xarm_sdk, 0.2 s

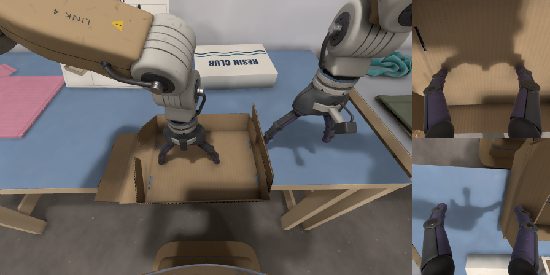R 367 -214 899, 0 -1 -100, -3 100 -1, 126, tips 0 -74 146, 0 73 147. L 358 47 815, 1 0 -100, 2 -100 0, 126, tips 0 75 146, 0 -74 146. Base. Head 0 52. Camera 110 -1 1235, 61 0 -79, 0 -100 0
right.set_servo_cartesian([367.4, -213.5, 899.2, -179.6, -0.1, -178.4])
right.set_gripper_position(850)
right.move_thumb(0.0, -74.3, 146.3)
right.move_index(0.0, 73.0, 146.8)
left.set_servo_cartesian([358.3, 46.8, 815.1, -179.9, -0.5, 1.0])
left.set_gripper_position(850)
left.move_thumb(0.0, 75.0, 145.8)
left.move_index(0.0, -74.2, 146.3)
base.move(0.0, 0.0, 0.0)
head.move(0.1, 51.9)

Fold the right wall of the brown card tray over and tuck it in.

right.set_servo_cartesian([367.5, -207.4, 899.8, -179.7, -0.1, -178.4])
right.move_thumb(0.0, -73.7, 146.3)
right.move_index(0.0, 78.1, 144.9)
left.set_servo_cartesian([357.4, 46.9, 807.1, -179.8, -0.4, 0.9])
left.set_gripper_position(792)
left.move_thumb(0.0, 68.2, 148.5)
left.move_index(0.0, -62.0, 151.1)
base.move(-0.2, 0.0, 0.0)
